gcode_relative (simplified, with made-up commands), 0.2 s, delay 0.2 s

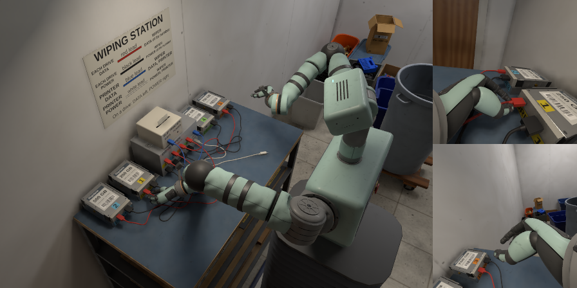R 479 -310 233, 86 -3 -51, -4 -100 0, 7, tips 13 25 104, 13 54 105, 5 36 62. L 618 235 42, 86 4 -50, 5 -100 0, 0, tips 11 -31 103, 14 -46 105, 5 -36 60. Base. Camera -26 766 1132, 38 -59 -71, -84 -54 0

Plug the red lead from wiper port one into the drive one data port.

T1 G91 G1 X0.8 Y-0.2 Z-0.4 A0.0 B0.0 C0.0 S7.5
T2 G91 G1 X3.0 Y-0.7 Z-0.1 A-0.1 B0.3 C0.8 S0.0
T2 M100 (thumb) 0.3 -3.1 -0.7
T2 M100 (index) 0.0 1.6 -0.7
T2 M100 (middle) 0.0 -0.1 -1.4
